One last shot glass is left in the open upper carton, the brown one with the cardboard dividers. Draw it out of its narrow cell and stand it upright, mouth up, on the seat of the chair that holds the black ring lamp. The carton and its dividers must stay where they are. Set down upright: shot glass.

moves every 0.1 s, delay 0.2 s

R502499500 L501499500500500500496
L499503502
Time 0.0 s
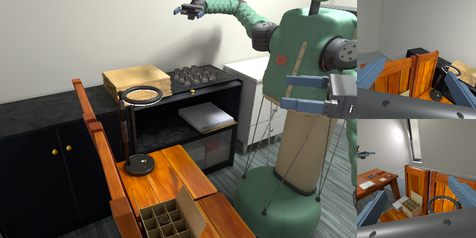C530 R512553598468507406406489532110e609564747 L557560378408507540539497592110e657662399

L495508505500499499494
L489518509499498497500
L484528513499498495496
L479537517499497493500e504514510
R501498500 L476541520499496491497e504514511
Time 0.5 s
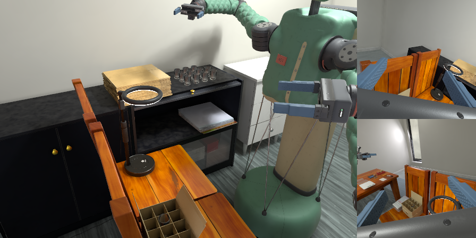C530 R512553598468507406406490532110e609564747 L555563380408509538538496592103e657664401

L475544521498496490500e505512510
L476544520498496489496e506510508
L477544520498495489500e505509507
L476545520498495488496e503508506
L477546520498495488500e501506505
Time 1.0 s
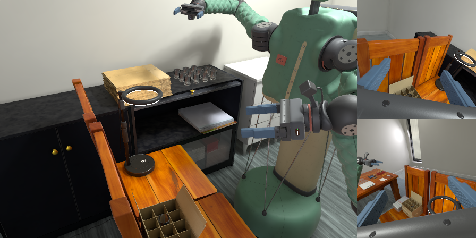C530 R512553598468507406406490532110e609564746 L541588391409527531530493595092e661671406

L478545519498495487496e499505504
L479545519498494487500
L478545519498494487497
L479546519498494487500
L479547519498494486496e488504506
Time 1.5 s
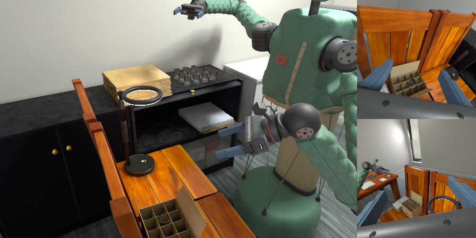C530 R512553598468507406406490532110e609564746 L528612402415548521519491598080e662674408

L479547519498494486500e484505508
L479547519498495486496e482505509
L480547518498495487500e482505508
L481547517498494487497e481505509
L481546517498494487500e480505511
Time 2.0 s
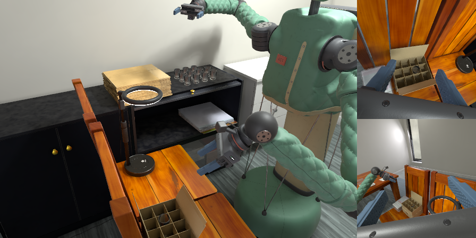C530 R512553598468507406406490532110e609563746 L516637412427568511507491599073e656676411

L481547517498495487496e478505512
L482546517498495488500e479506513
L482547516498495489500e478506514
L482546515498495490500e479506515
L482549515498496490500e478507516
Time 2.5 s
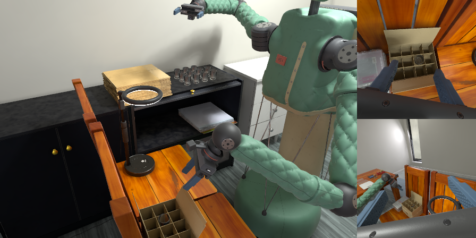C530 R512553598468507406406490532110e609563746 L507660420442582503496494600066e646679417

L483547514498496491500e479506516
L482548513499496491500e479506517
L483547511499497493500e481506518
L483547510499498496500e485508517
L485542507e490508515
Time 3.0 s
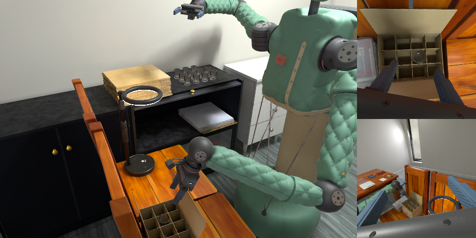C530 R512553598468507406406490532110e609563746 L496688428459591496487499599066e637682425

L489535504e493506512
L492526502500500500500e495504510
L495517501
L498509500
hold
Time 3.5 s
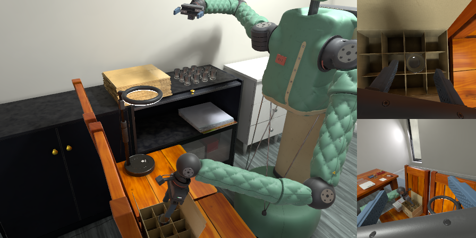C530 R512553598468507406406490532110e609563746 L489707431462592495486500599066e633686432

hold
hold
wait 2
L502497499
hold
hold
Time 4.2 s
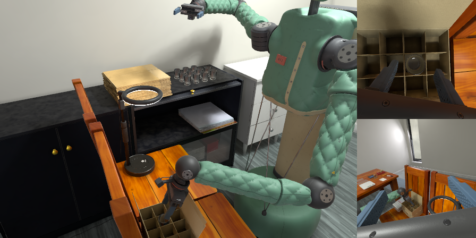C530 R512553598468507406406490532110e609563746 L489709431462592495486500599066e632686432

hold
L498504499500500500496
L496510499
L494515499
L494517499
L495516500
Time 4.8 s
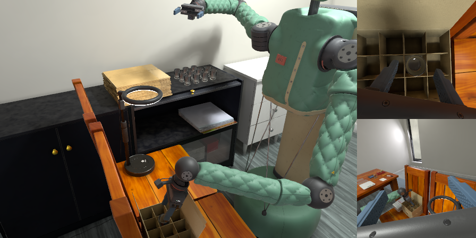C530 R512553598468507406406490532110e609563746 L488710431462592495486500599061e632686433

L498513500
L500510500
L501506500
L500503500
L500500500
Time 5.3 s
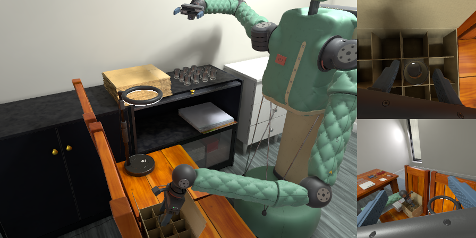C530 R512553598468507406406490532110e609563746 L486719431462592495486500599062e631687434

hold
L501498500500500501497
L501498500500500501497
hold
L501498500500500500497
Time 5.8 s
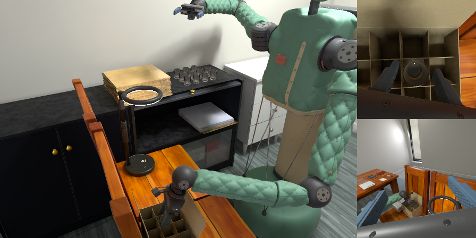C530 R512553598468507406406490532110e609563746 L486720431462592495486500599062e631687434

L501499500500500500497
L501499500500500500497
L501499499500500500497
L501498499500500500497
L501498500500500500497
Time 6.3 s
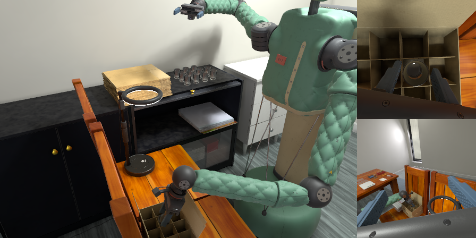C530 R512553598468507406406490532110e609563746 L486720431461592494486500599054e632687434

L501498500500500500497
L501499500500500500497
L501499500500500500497
L501499500500500500497
hold
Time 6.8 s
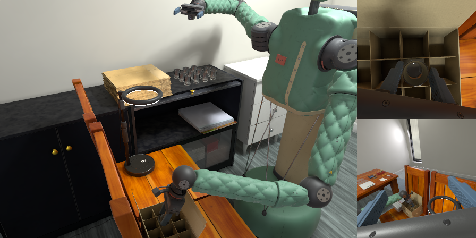C530 R512553598468507406406490532110e609563746 L486720431461592494486500599047e632687434

L500499500501500500497
L500499500501500500497
L501499500500500500497
L501499500500500500497e498502504
L501499500500500501497
L501499500500500501497
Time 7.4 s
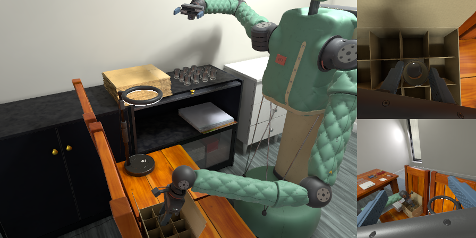C530 R512553598468507406406490532110e609563746 L486720431462592494486500599046e631687434

L501499500500500500497
L501499499501500500497
L501499499501500500497
L501499500500500500497
hold
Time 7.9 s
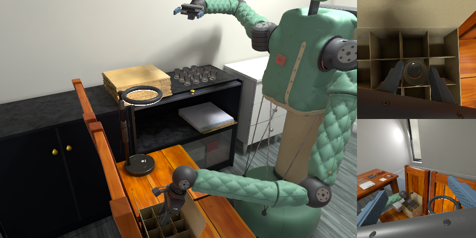C530 R512553598468507406406490532110e609563746 L486720431461592494486500599046e631688435

L501499500500500500497
L501498500501500500497
L501493499501500500497
L500486499500500500500
L500478499500500500497
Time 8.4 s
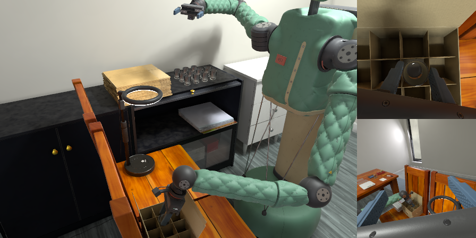C530 R512553598468507406406490532110e609563746 L486720431461592495486500599046e632688435

L501474500500500500497
L501470500500500500497
L501467502500500500497e491494498
L499463508500501500497e488494500
L496462518500502500497
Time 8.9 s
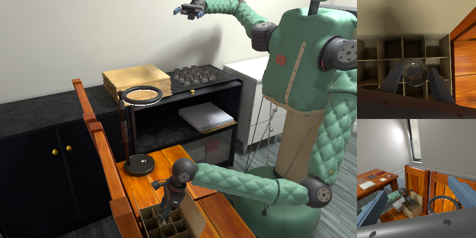C530 R512553598468507406406490532110e609563746 L486711431461592495486500599046e630685432

L494469533500503500500e483489497
L493478546500505500500e483488496
L495489553500507500500e485495504
L497497556501507501497
L499503557501508501497
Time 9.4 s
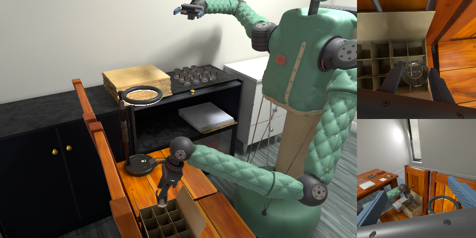C530 R512553598468507406406490532110e609563746 L483694443461592496491501600046e624681431

L501508557500508500497
L502512555500509500497
L504517555500509500500e495512523
L506521551501509500497e498514524
L507525549501508500497
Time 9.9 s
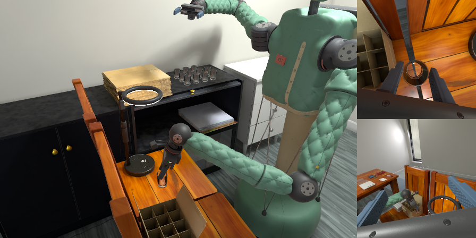C530 R512553598468507406406490532110e609563746 L482696470461592501503500600046e619684439

L507529547500508500497
L508534543500507500497
L507538537501506500500
L506538529501505501500
L506537522500504501500e506511516
